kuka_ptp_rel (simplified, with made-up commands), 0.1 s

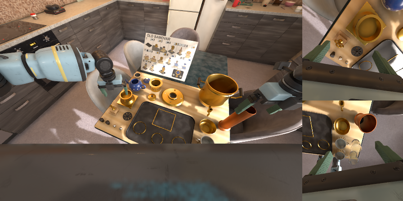R joints 129 85 -100 131 -82 97 -134, 334 -382 1053, 0 -1 -100, -1 -100 1, 110. L joints 112 36 -109 92 92 -73 60, 525 205 919, 0 0 -100, 10 -99 0, 110. Torso joints 468. Base. Head 0 54. Camera 149 1 1376, 58 0 -81, 0 -100 0

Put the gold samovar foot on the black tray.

L: PTP_REL {A1 -0.06, A2 0.09, A3 0.05, A4 -0.09, A5 0.13, A6 0.02, A7 -0.21}
SET_base({forward 2.4, left 0.3, turn_left 0.39})
